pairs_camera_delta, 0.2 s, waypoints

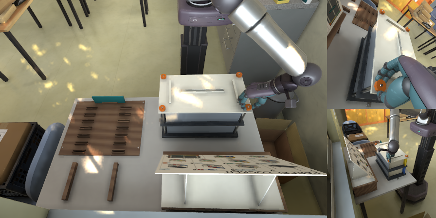R 354 -7 792, 5 58 81, -93 -26 25, 16, tips 6 30 122, 24 59 124, 4 63 125, -10 43 56, -22 42 51. Base. Camera 917, -6 -57 -82

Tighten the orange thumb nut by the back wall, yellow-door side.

position x=+0 y=-3 z=+2 rotation rx=+1.1 ry=+5.5 rz=+7.0 grip=-15 thumb thumb_x=+12 thumb_y=+31 thumb_z=-12 index index_x=-3 index_y=-11 index_z=-4 middle middle_x=+1 middle_y=-19 middle_z=-9 ring ring_x=+0 ring_y=+0 ring_z=+0 little little_x=+0 little_y=+0 little_z=+0 | base forward=+0 left=+0 turn_left=+0.0
